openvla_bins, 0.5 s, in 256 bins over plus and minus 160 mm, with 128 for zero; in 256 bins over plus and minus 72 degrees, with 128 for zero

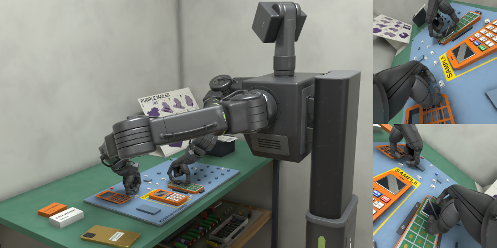R -28 216 1363, -4 99 11, -81 -10 58, 20, tips 13 16 91, 14 60 92, 6 38 53, -9 35 47, -18 36 43. L -183 242 1293, 1 99 17, -36 16 -92, 5, tips 15 -27 90, 15 -52 92, 5 -37 62, -8 -34 56, -18 -33 50. Base. Camera 545, -3 -97 -23

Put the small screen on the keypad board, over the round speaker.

128 129 128 128 128 128 14 128 127 129 128 130 128 128 128 128 128 128 128 128 128 128 128 128 128 128 128 128 18 128 128 128 128 128 128 128 128 128 128 128 128 128 128 128 128 128 128
